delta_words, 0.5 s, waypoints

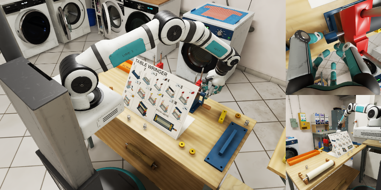R 364 752 877, -18 97 16, 38 -8 92, 74, tips 0 -56 146, 15 -5 147, 10 13 147, -37 51 147, -17 -6 146. Base. Camera 879, 0 67 75, 100 1 0

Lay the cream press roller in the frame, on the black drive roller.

R right 11 up 57 near 10 tipaway 0 open 1t500500500i500500500m500501501r501499500l500500500 B500500500
